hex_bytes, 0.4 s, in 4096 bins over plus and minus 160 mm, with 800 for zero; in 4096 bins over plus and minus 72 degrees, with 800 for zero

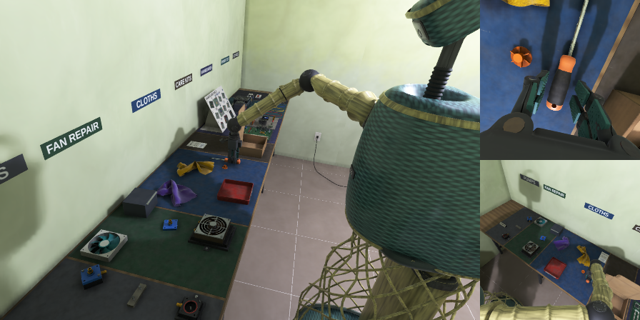R 7 821 1516, 2 99 10, 24 -10 97, 50. Base. Camera 858, 3 48 88, 100 -6 0

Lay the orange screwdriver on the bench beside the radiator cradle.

7FB8038938008008008D5800800800
